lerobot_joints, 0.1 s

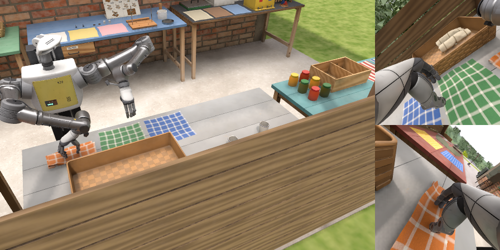R joints 103 20 -101 90 -78 100 -5, 477 -1 21, 0 0 -100, 0 -100 0, 49, tips 13 18 134, 25 84 136, 7 84 135, -11 84 131. L joints 81 112 -69 132 -94 60 -134, 443 356 182, 0 0 -100, -100 -1 0, 49, tips 13 -18 134, 25 -83 136, 6 -84 135, -11 -84 131. Torso joints 565. Base. Camera 1843 96 1188, -71 33 -62, 42 91 0
{"right_j1.pos": 103.3, "right_j2.pos": 19.6, "right_j3.pos": -100.8, "right_j4.pos": 90.4, "right_j5.pos": -78.3, "right_j6.pos": 99.7, "right_j7.pos": -4.6, "right_grip.pos": 47, "right_thumb_x.pos": 13.3, "right_thumb_y.pos": 18.3, "right_thumb_z.pos": 134.0, "right_index_x.pos": 24.7, "right_index_y.pos": 83.7, "right_index_z.pos": 135.7, "right_middle_x.pos": 6.6, "right_middle_y.pos": 83.5, "right_middle_z.pos": 135.1, "right_ring_x.pos": -11.1, "right_ring_y.pos": 84.1, "right_ring_z.pos": 131.1, "left_j1.pos": 80.9, "left_j2.pos": 111.9, "left_j3.pos": -68.6, "left_j4.pos": 131.5, "left_j5.pos": -93.6, "left_j6.pos": 60.1, "left_j7.pos": -133.8, "left_grip.pos": 47, "left_thumb_x.pos": 13.3, "left_thumb_y.pos": -18.3, "left_thumb_z.pos": 134.4, "left_index_x.pos": 24.7, "left_index_y.pos": -83.5, "left_index_z.pos": 135.6, "left_middle_x.pos": 6.3, "left_middle_y.pos": -83.8, "left_middle_z.pos": 135.1, "left_ring_x.pos": -11.4, "left_ring_y.pos": -83.9, "left_ring_z.pos": 131.2, "t1.pos": 565.4, "forward.pos": 0.0, "left.pos": 0.0, "turn_left.pos": 0.0}

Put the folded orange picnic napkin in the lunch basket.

{"right_j1.pos": 103.2, "right_j2.pos": 19.4, "right_j3.pos": -100.8, "right_j4.pos": 90.3, "right_j5.pos": -78.4, "right_j6.pos": 99.6, "right_j7.pos": -4.6, "right_grip.pos": 47, "right_thumb_x.pos": 13.5, "right_thumb_y.pos": 18.7, "right_thumb_z.pos": 134.0, "right_index_x.pos": 24.7, "right_index_y.pos": 83.7, "right_index_z.pos": 135.7, "right_middle_x.pos": 6.6, "right_middle_y.pos": 83.6, "right_middle_z.pos": 135.1, "right_ring_x.pos": -11.1, "right_ring_y.pos": 84.2, "right_ring_z.pos": 131.1, "left_j1.pos": 80.9, "left_j2.pos": 111.9, "left_j3.pos": -68.6, "left_j4.pos": 131.5, "left_j5.pos": -93.6, "left_j6.pos": 60.1, "left_j7.pos": -133.8, "left_grip.pos": 47, "left_thumb_x.pos": 13.4, "left_thumb_y.pos": -18.6, "left_thumb_z.pos": 134.4, "left_index_x.pos": 24.7, "left_index_y.pos": -82.8, "left_index_z.pos": 135.6, "left_middle_x.pos": 6.3, "left_middle_y.pos": -83.1, "left_middle_z.pos": 135.0, "left_ring_x.pos": -11.4, "left_ring_y.pos": -83.2, "left_ring_z.pos": 131.2, "t1.pos": 565.4, "forward.pos": 0.0, "left.pos": 0.0, "turn_left.pos": 0.0}
